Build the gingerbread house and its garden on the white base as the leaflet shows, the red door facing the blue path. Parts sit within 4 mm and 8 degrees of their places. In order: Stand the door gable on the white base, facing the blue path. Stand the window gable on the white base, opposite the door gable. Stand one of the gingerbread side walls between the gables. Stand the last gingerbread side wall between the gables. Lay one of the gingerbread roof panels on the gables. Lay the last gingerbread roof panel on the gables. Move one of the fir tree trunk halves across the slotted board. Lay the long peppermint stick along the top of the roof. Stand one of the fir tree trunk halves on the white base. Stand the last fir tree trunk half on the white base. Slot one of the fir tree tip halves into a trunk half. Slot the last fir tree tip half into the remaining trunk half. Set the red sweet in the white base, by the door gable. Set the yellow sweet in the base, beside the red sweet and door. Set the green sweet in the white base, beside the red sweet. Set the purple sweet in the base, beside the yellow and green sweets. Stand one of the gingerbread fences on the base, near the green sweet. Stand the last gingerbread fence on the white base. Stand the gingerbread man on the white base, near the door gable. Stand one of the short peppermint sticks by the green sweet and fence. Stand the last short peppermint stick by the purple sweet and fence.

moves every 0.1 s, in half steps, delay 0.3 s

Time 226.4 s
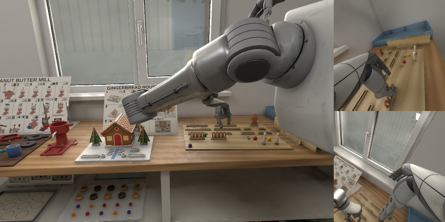C516 R595469481470594513480481596104t509490633i525612635m507613635r489613631e694461460 L571582480523596482422507438023t514477634i516422636m507453580r489456572e474540412

L598522503496484500500
L582524500496488500500
L560528496497492501500
L535526495500494500500
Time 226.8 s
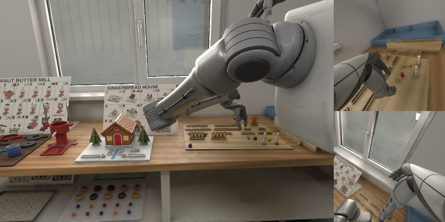C516 R595469481470594513480481596104t509490633i525612635m507613635r489613631e694461460 L593585481526595480430504429023t514477634i516422636m507453580r489456572e490549420

L515522495
L503514495
L500506496
hold
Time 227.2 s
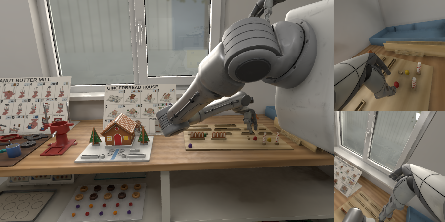C516 R595469481470594513480481596104t509490633i525612635m507613635r489613631e694461460 L605591481527594479434502425023t514477634i516422636m507453580r489456572e502556423

hold
hold
hold
hold
L497500498
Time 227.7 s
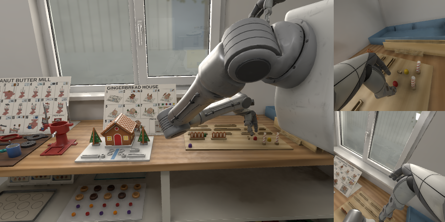C516 R595469481470594513480481596104t509490633i525612635m507613635r489613631e695461460 L605592481527594479434502425023t514477634i516422636m507453580r489456572e503558422

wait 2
L499500497i500502499
L503514495t500497501i500505500
L507528492t501496500i500505500
L508528491t501496500i500504500
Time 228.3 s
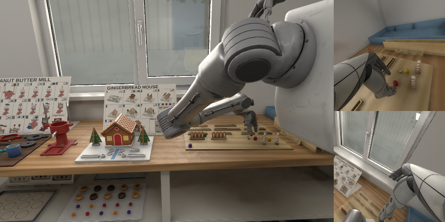C516 R595469481470594513480481596104t509490633i525612635m507613635r489613631e695461460 L605593481527594480434502425023t514477634i516422636m507453580r489456572e502558422

L505520491500500500500t501495500i500506500
L503510495
Lt501496500i500505500
L499500497t501496500i501506500
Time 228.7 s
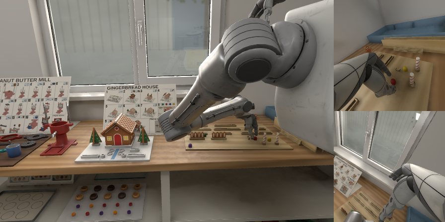C516 R595469481470594513480481596104t509490633i525612635m507613635r489613631e695461460 L606597480527594479434502425017t515473634i516426636m507453580r489456572e504560420

Lt501496500i501506500
L499498497t501496500i501506500
Lt501496500i500506500
Lt500498499i500503499
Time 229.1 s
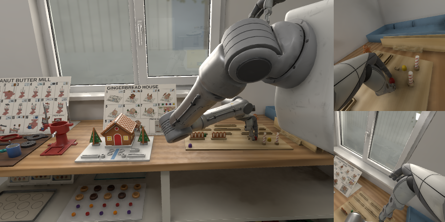C516 R595469481470594513480481596104t509490633i525612635m507613635r489613631e695461460 L606599480527594479434502425009t515468634i517432636m507453580r489456572e504561420

Lt501493498i501507497m500500498r500500498
Lt501489496i502511495m500500496r500500497
L499496497t501488496r500500497
L499486497t501488497m500500497r500500497
